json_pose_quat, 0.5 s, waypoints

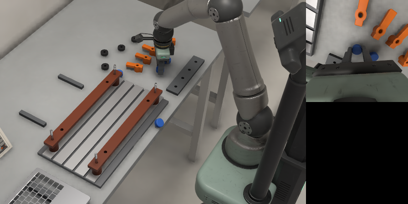R 475 -151 12, 0 0 -100, 59 -81 0, 31. Base. Camera -190 1128 1349, 32 -60 -73, -85 -52 5
{"arm": {"position": [0.475, -0.151, 0.012], "rotation": [0.000, -0.950, -0.312, -0.001], "gripper": 0.031}, "base": [0.000, 0.000, 0.000]}

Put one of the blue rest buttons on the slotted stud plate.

{"arm": {"position": [0.478, -0.142, 0.047], "gripper": 0.025}}
